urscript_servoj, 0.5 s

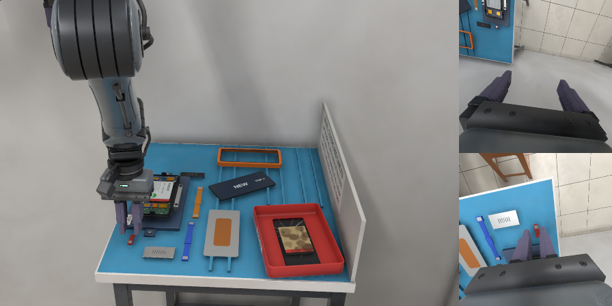R joints -50 10 -7 101 -4 -56 16, 40 -246 40, -9 0 -100, 1 100 0, 20. L joints 15 -8 -45 98 11 -115 36, 387 -65 340, 0 0 -100, 0 100 0, 94. Torso joints 698. Base. Camera -737 -472 655, 87 3 -49, 4 -100 2
servoj([-0.8658, 0.1756, -0.1207, 1.7621, -0.0742, -0.9726, 0.2755]) # right
rq_move(202) # right
servoj([0.2577, -0.1461, -0.7903, 1.7180, 0.1952, -2.0095, 0.6203]) # left
rq_move(0) # left
set_torso([0.698])
set_base([0.000, 0.000, 0.0000])

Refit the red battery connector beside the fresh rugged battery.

servoj([-0.8588, 0.1732, -0.1305, 1.7248, -0.0648, -0.9466, 0.2726]) # right
